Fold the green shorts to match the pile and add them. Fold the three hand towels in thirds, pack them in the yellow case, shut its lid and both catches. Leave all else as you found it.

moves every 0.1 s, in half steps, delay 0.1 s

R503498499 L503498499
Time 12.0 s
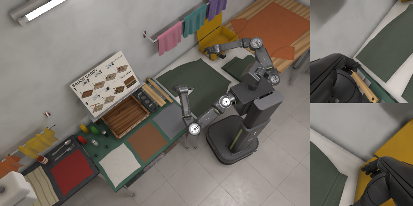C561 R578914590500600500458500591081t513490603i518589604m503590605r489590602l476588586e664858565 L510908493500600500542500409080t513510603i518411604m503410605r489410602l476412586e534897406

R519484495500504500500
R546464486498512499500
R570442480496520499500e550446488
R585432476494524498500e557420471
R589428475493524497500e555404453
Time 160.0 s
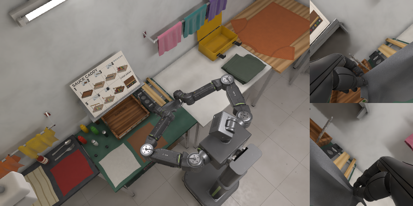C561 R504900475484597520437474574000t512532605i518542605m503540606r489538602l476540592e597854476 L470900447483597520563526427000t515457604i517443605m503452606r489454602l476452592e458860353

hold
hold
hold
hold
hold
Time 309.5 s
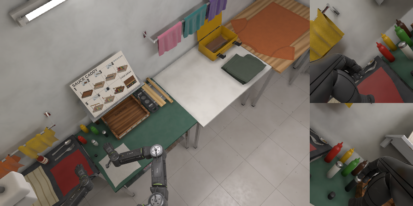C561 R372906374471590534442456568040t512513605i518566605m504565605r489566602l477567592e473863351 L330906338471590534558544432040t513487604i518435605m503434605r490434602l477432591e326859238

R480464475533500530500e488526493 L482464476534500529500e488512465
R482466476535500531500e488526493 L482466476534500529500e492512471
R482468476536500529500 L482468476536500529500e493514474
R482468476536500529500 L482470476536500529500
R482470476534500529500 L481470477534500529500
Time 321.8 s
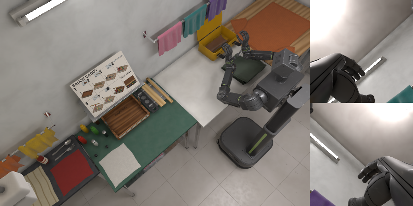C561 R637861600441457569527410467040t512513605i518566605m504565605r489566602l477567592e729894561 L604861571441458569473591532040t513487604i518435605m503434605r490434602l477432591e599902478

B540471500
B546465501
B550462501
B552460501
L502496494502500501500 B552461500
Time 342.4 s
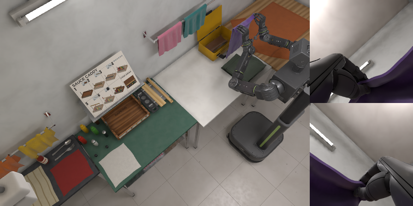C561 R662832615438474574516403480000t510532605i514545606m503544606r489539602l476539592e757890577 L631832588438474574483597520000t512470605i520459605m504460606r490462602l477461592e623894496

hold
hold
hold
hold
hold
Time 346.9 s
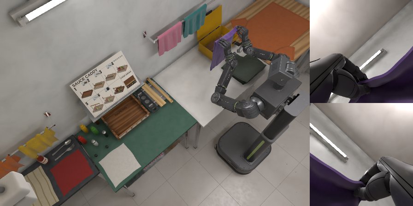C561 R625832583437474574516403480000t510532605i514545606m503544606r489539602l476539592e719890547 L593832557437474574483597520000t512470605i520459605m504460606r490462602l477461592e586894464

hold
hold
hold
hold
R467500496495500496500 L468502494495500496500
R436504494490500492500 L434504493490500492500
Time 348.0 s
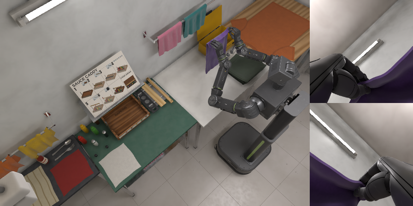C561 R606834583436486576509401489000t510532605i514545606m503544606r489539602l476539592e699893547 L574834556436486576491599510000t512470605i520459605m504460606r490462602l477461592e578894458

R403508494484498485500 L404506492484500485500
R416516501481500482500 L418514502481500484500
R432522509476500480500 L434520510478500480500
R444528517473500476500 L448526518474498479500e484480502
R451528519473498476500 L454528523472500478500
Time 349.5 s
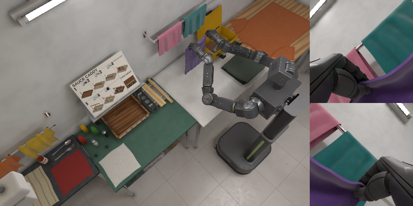C561 R569852593443548567469412537000t510531605i514545606m503544606r489539602l477539592e673878548 L538852566444549567532587463000t512470605i519459605m504460605r490462602l477461592e568880458

R486536520485500488500 L486536518487500490500
R484536519487500489500 L486536520487500489500
R484538517487500489500 L484536519485500488500
R487536516487500489500 L485536516485500488500
R497530503488500491500 L497530503488500491500i497513494
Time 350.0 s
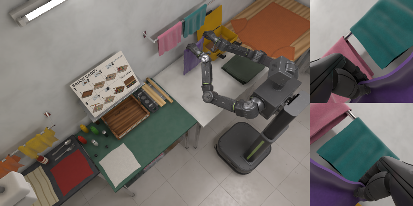C561 R566861598448560561461420546000t510531605i514544606m503543606r489539602l477539592e669876548 L534860571448560561539580454000t512470605i519459605m504461605r490462602l477461592e569878461

R507522492490500492500 L508522490492500493500
R510512485 L512512485495500496500
Li499514494
hold
hold
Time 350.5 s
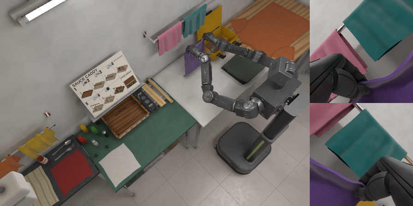C561 R566865597451566557457425550000t510531605i514544606m503543606r489539602l477539592e669876547 L534865570451566557543575450000t511470605i517459605m504461605r490462602l477461592e569878461

hold
R503498499
hold
R504496500
hold
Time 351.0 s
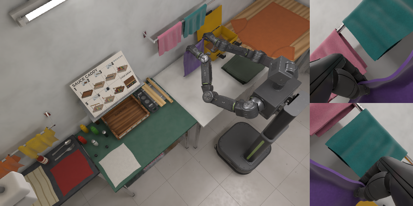C561 R566866597452566557457425550000t510531605i514544606m503543606r489539602l477539592e669876548 L534866570451566557543575450000t511470605i517460605m504461605r490462602l477461592e569878461

hold
R503498499
R503498499
hold
hold
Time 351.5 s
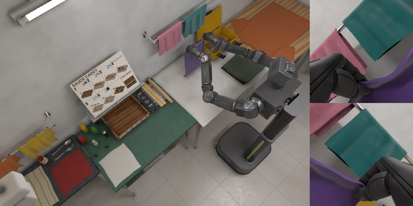C561 R566865598452566557457425550000t510531605i514544606m503543606r489539602l477539592e669876548 L534866570451566557543575450000t511470605i517460605m504461605r490462602l477461592e569878461

hold
hold
hold
R508504490498500499500 L508504490498500499500e495498496
R516510483497500497500 L513510484497500497500
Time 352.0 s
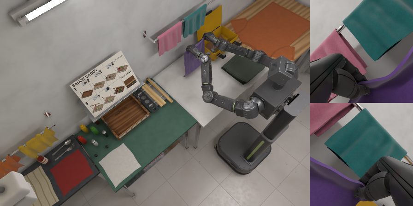C561 R566865598452566557457425550000t510531605i514544606m503543606r489539602l477539592e670876548 L534866570451566557543575450000t511470605i517460605m504461605r490462602l477461592e569878461

R520514478495500496500 L518514477495500496500
R521516474493500495500 L521518474493500495500
R525526469490500494500 L527526470490500492500
R533540461488500491500e528518505 L532538463488500491500
R537548456487500489500 L537548456487500489500
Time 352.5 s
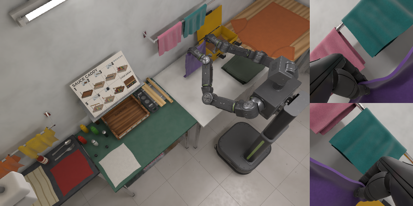C561 R571870593454570554455429554000t510531605i514544606m503543606r489539602l477539592e674880548 L538870565454570554546571447000t511470605i517460605m504461605r490462602l477461592e568882457

R540552453487500489500 L538552453487500490500
R540554453487500489500 L538554453487500489500
R538554453487498489500 L538554453485500488500
R537554455485498488500 L537552455485500488500e499522470
R537554455485500488500 L537552455485500490500e499522470
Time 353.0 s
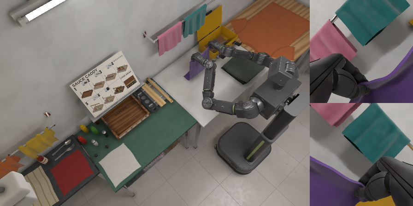C561 R578880585459577548450436559000t510531605i514544606m503543606r489539602l477539592e680885548 L545880557459577548550563441000t511470605i517460605m504461605r490462602l477461592e568887451

R539554455485500488500 L540554453487500490500e501522470
R538552453487500489500 L540554453487500489500
R538554453487500489500 L538554453487500489500
R538552453487500489500 L539554455485500488500
R537552455487500489500 L537554455485500490500
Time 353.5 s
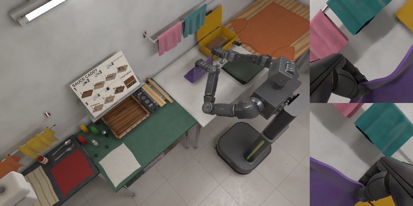C561 R586891575465585541445447564000t510531605i514544606m503543606r489539602l477539592e687890546 L554891547466584541555554436000t511471605i517460605m504461605r490462602l477461592e568893444

R539554455487500489500 L537554455487500490500
R539554455487500489500 L537554455487500490500
R540554453487500490500e527518491 L540554453487500489500
R538554453487500490500 L540552453487500489500
R538554453487500489500 L539554455489500489500e505518470
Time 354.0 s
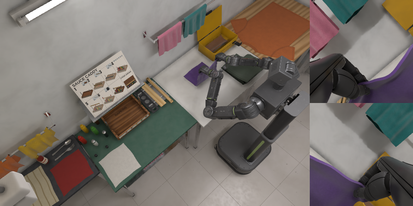C561 R595904565472591532441458569000t510531605i514544606m503543606r489539602l477539592e694896544 L562904537473591532559542431000t511471606i517460605m504461605r490462602l477461592e570899436

R537554455489500489500 L537554455488500491500
R537554455489500489500 L537554455488500491500
R537554455488500491500 L538554453487500490500
R536552452488500491500e525498501 L539554455487500490500e552550471
R536552452487500490500e521446545 L539552455488500491500e599580473
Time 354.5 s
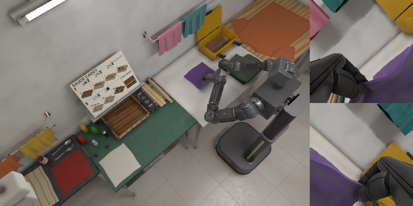C561 R603916555479595524439468572000t510531605i514544606m503543606r489539602l477539592e700900541 L570916528479595525561532428000t511471606i517460605m504461605r490462602l477461592e573904429

R537550456489500489500e513418565 L537552456488498491500e619586472
R532538474e506428554 L524538467492498493500e590560480
L512522481
R506506496496500499500
R501500498496500499500
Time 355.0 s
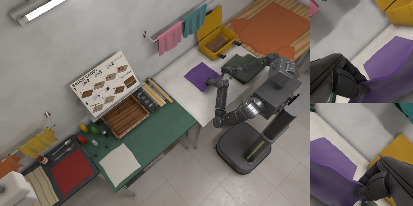C561 R609924549484597520437474573000t510530606i514544606m503543606r489539602l477539592e702889550 L576924521484597519563524426000t511471606i517460605m504461605r490462602l477461592e589915425

hold
hold
hold
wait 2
R499500497
hold
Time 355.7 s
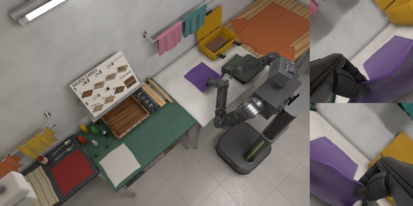C561 R608924549484597518437476574000t510530606i514544606m503543606r489539602l477539592e702889550 L576924521484597519563524426000t511471606i517460605m504461605r490462602l477461592e589916425

hold
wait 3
R493500508497500497500 L493500508496500499500e509502516
R484502517495500496500 L484502519493500495500e522504532
R476504527492500493500 L478504528492500493500e536508544
R475504531492500493500 L475504531492500493500e546508553
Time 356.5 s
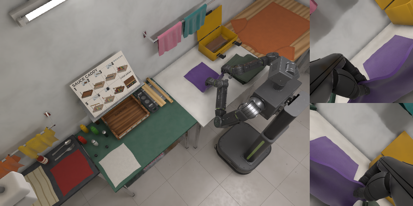C561 R607925550486598517437478574000t510530606i514544606m503543606r489539602l477539592e700888550 L575925523486598516564522426000t511471606i517460605m504461605r490462602l477461592e592916429

R475504531490500492500 L475504531491500494500e549508556
R475504531490500492500 L474504528491500494500e546502557
R475508531490500492500 L473508530490500492500e528494554
R472512532490500492500 L472514532490500492500e504484549
R471518534490500492500 L471518534488500491500e479476543
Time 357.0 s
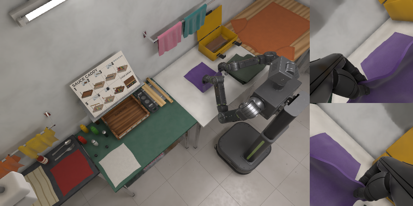C561 R602926556491599510436487575000t510530606i514544606m503543606r489539602l477539592e695886551 L570926529491599511564514425000t511471606i517460605m504461605r490462602l477461592e599917438

R470518533488500491500 L471520534488500491500e459470538
R470518533488500491500 L471518534488500491500e450464534
R470518533488500491500 L472518532488500491500e446460532
R471518534490500492500 L470518531488500491500e448458533
R471520534490500492500 L470520531491500490500e452456535
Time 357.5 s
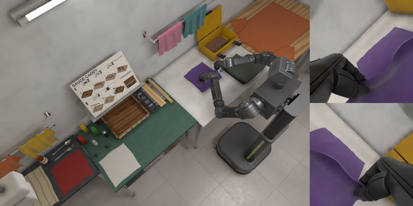C561 R595931564499600501435498576000t510530606i514544606m503543606r489539602l477539592e686884550 L563931537498600501565502424000t511471606i517460605m504461605r490462602l477461592e590909447

R476522529490500492500 L474522528491500490500e459456533
R477524525490500492500 L477524525491500490500e464458531
R480526522492500493500 L480526522492500493500e469460529
R483528521492500493500 L481528520492500493500e473460530
R483528521492500493500 L481528520492500493500e477458532
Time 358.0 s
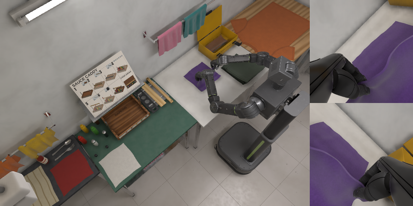C561 R590936570505600494435508576000t510530606i514544606m503543606r489539602l477539592e678883548 L558936542505600494565492424000t511471606i517460605m504461605r490462602l477461592e583901453

R483528521492500493500 L481528520492500493500e482456536
R483528521492500493500 L481528520492500493500e492460542
R484528519491500494500 L482526519492500493500
R485528516491500494500 L484526517492500493500
R489526513493500495500 L488526515491500494500
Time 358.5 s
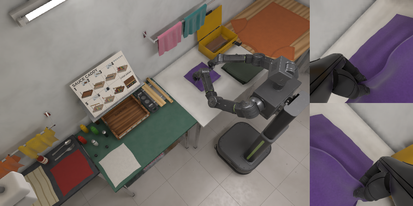C561 R586942574510599488436516575000t510530606i514544606m503543606r489539602l477539592e671883545 L554942546510599488564484425000t511471606i517460605m504461605r490462602l477461592e580894459

R491526512494500493500 L491526512491500494500
R492526510494500493500 L493526508493500495500
R492526510494502493500 L494526509494500493500
R493524506494502493500 L493524506493500495500
R497516503 L497514503
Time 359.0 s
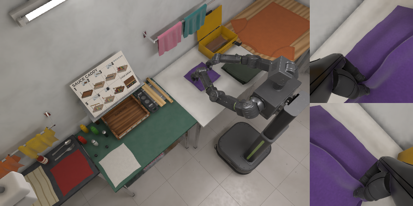C561 R584948577515597482437523574000t510530606i514544606m503543606r489539602l477539592e660881539 L552948549515597482563477426000t511471606i517460605m504461605r490462602l477461592e584887468

hold
R503500497
hold
hold
hold
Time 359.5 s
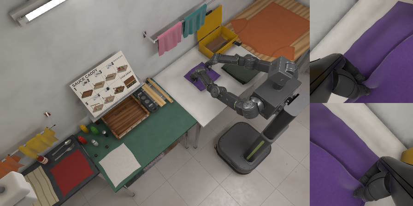C561 R583951578517597481438526574000t510530606i514544606m503543606r489539602l477539592e655879535 L551950550516597480563474426000t511471606i517460605m504461605r490462602l477461592e586883473

hold
R506496496
R507496494
hold
hold
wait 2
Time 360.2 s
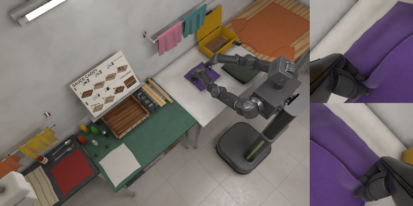C561 R583950577517597481438526574000t510530606i514544606m503543606r489539602l477539592e656880536 L551950550516597480563474426000t511471606i517460605m504461605r490462602l477461592e586883473

R503496499t504523491i502488496m501495498r500502500l499503500 L501496496t504478491i499510496m500504498r499497501l499497501
R501496503t503508496i503500499m500506499r500507500l498512502 L500496500t503492496i501496500m499491500r499487502l497489502
R499496504t502490499i503518501m500518500r500523501l499522501 L499496504t502510499i501481502m500481501r498479502l498480501
R497496503t502483499i502521500m500521500l501521500 L499496502t503516499i502478501m500479500r500478499l501476499e526440549
R497496501t501480500i502519499m500517500r501514500 L500494500t502519500i501481499m501486499r501485499l502483498e524446542
R500494500t500489500i501509499m500507500r501509499l501507499e449470460 Lt500510500i500489499m500490499r501492498e518464526
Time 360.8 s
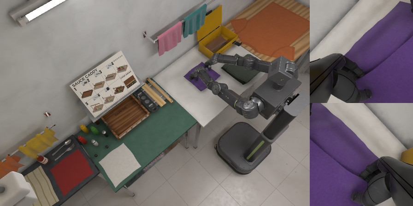C561 R582950579517597480438526574034t513516605i517563606m503564605r489560603l476563593e650877532 L550950551517597480563474426031t513484604i518439606m503440605r489438603l476436592e589875479

Rt500497500l501505499e461478469 Lt500503500
Li500498500
Ll500499500
hold
L505496493
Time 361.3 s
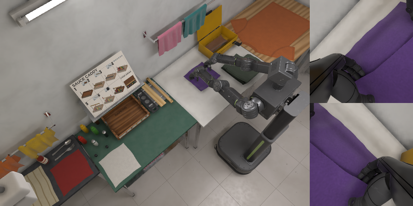C561 R582950579517597480438526574040t513513605i518566605m503565606r490566602l477568592e645874528 L550950551516597480563474426040t513487604i518434605m503435605r489435602l476433592e590873481

hold
hold
hold
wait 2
R503482497501500503500e550524543 L501482496502500501500e471556458
R503468497503500503500e575530566 L502468494503500503500e458576438
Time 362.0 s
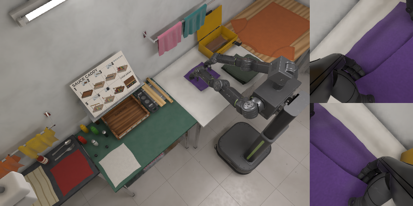C561 R582950579517597480438526574040t513513605i518566605m503565606r490566602l477568592e645874528 L550950551516597480563474426040t513487604i518434605m503435605r489435602l476432592e590872481

R508458497505500504500e582524571 L503458493505500504500e459574434
R509452495506498507500 L506450491507500505500e470544451
R517442490508498507500 L513442488510500506500e471540450
R533430481511500511500 L528430479513500510500e461544435
R550422472515500512500 L545422468515500512500e453540423
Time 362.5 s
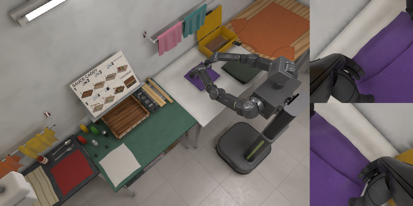C561 R583941579513598485436520575040t513513605i518566605m503565606r490566602l477568592e664878544 L551941551512598485564480425040t513487604i518434605m503435605r489435602l476432592e581888466

R561416466516500515500i500499500 L558418463516500513500e450526426
R563414465516500515500 L563418460516500513500e457514436
R563416465516500515500 L560418462516500513500e460502448
R561416466516500515500 L560416463516500513500e446472457
R560416468516500515500 L557416465516502513500e426432464
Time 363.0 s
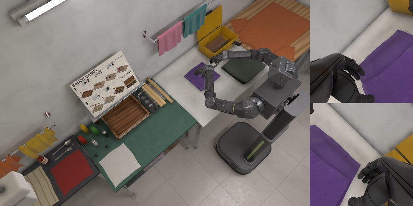C561 R594924573502600498435503576040t513513605i518565605m503565606r490566602l477568592e686876554 L561924545502600497565497424040t513487604i518434605m503435605r489435602l476432592e571891452

R547432473513500511500 L547434469512502509500e432422477
R530458484 Le456442487
L511486487
hold
hold
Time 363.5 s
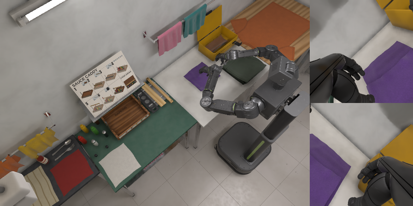C561 R601914569496600504435494576040t513513605i518565605m503565606r490566602l477568592e694874556 L568914541496600504565506424040t513487604i518434605m503435605r489435602l476432592e563881449

L501498498
R501498496
hold
R499500497 L500498500
hold
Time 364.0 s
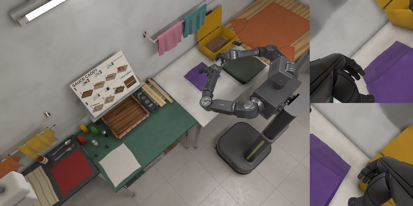C561 R601914569496600504435494576040t513513605i518565605m503565606r490566602l477568592e694874556 L568914541496600504565505424040t513487604i518434605m503435605r489435602l476432592e562881449

hold
hold
hold
R532492511502500501500 L534492511504500501500e500478522
R563484525503500503500 L563486525505500504500e502454544
R591480536505500504500 L589480535507500505500e506432565
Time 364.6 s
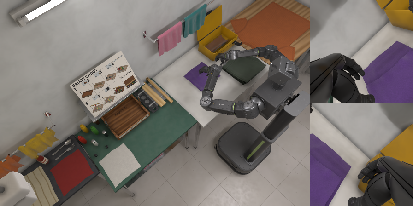C561 R603914570496600505435494576040t513513605i518565605m503565606r490566602l477568592e698874557 L570914542496600504565506424040t513487604i518434605m503435605r489435602l476432592e562878451

R602478541505500504500e603474506 L599478539507500505500e514424572
R602478541507500505500e603470502 L599480539507500505500e525422577
R599478539 L595480538505500504500e534424576
R597478538505500504500 L593480537505500504500e546428579
R593480537505500504500 L590480534505500504500e551436572
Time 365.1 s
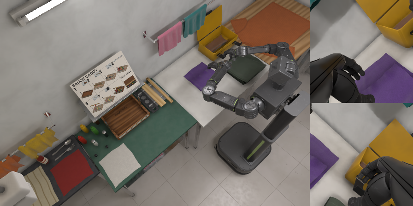C561 R623909579493599509436489576040t513513605i518565605m503565606r490566602l477568592e720868557 L590910551492599509564512424040t513487604i518434605m503435605r489435602l476432592e567862467

R568486525 L564484523e540456550
R536492512 L534490511504500501500e522476526
hold
hold
hold
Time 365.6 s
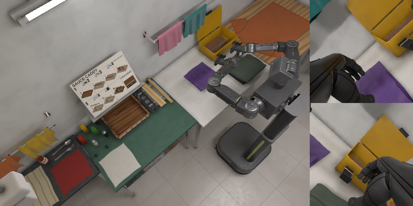C561 R634908584491599510436486575040t513513605i518565605m503565606r490566602l477568592e728865555 L600908555490599511564515425040t513487604i518434605m503435605r489435602l476432592e572857473

L501498496
hold
hold
B505496500
B513489500
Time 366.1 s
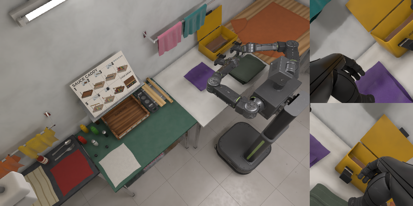C561 R634908584491599510436486575040t513513605i518565605m503565606r490566602l477568592e729865555 L600908555491599511564515425040t513487604i518434605m503435605r489435602l476432592e572857473

B522482500
B531475500
B539468501
B545463501
B549459500
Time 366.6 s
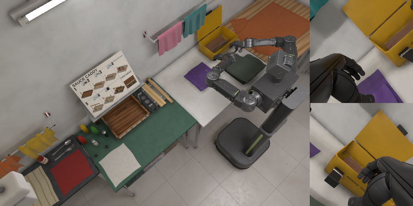C561 R633908603491599510436486575040t513513605i518565605m503565606r490566602l477568592e727865578 L599908574491599511564515425040t513487604i518434605m503435605r489435602l476432592e572857495

B551457500
B552457500
B551458500
B548460500
B544464500
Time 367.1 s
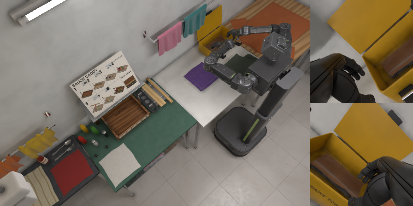C561 R632908638491599510436487575040t513513605i518565605m503565606r490566602l477568592e727865613 L599908609491599511564515425040t513487604i518434605m503435605r489435602l476432592e571857530

B537470500
B530476500
B521483501
B511490500
hold
